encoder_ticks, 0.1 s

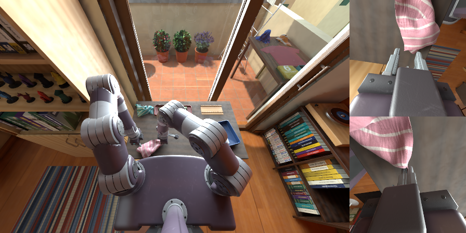R joints -44 53 38 77 -1 13 -45, 331 74 33, 0 -1 -100, 100 0 0, 3. L joints 14 42 27 123 1 -12 -104, 303 250 100, 1 0 -100, -100 0 -1, 39. Torso joints 831. Base. Head 0 57. Camera 12 2 893, 54 0 -84, 0 -100 0
1546,2646,2483,2921,2040,2193,1535,3,2205,2529,2351,3444,2055,1911,863,39,831,0,0,2048,2048,2701

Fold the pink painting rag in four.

1579,2643,2483,2923,2031,2193,1511,3,2172,2532,2343,3433,2051,1927,900,39,831,0,0,2048,2047,2701
